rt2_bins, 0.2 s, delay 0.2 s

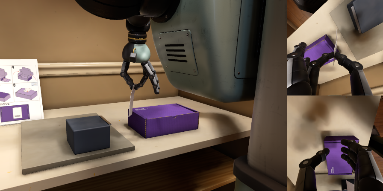R 548 -242 171, 0 0 -100, -99 -10 0, 30, tips 0 -24 145, 23 24 147, 0 23 147, -23 23 147. L 438 49 200, 20 -3 -98, 54 84 8, 0, tips 0 6 144, 23 -81 144, 0 -6 146, -23 -78 145. Base. Camera -266 335 321, 89 -41 -20, -41 -91 2

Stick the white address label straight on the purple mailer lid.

0 128 128 128 128 128 128 193 128 128 128 128 128 128 128 128 128 128 128 128 140 98 123 140 95 83 255 128 128 128 128 128 128 128 128 128 128 128 128 128 128 128
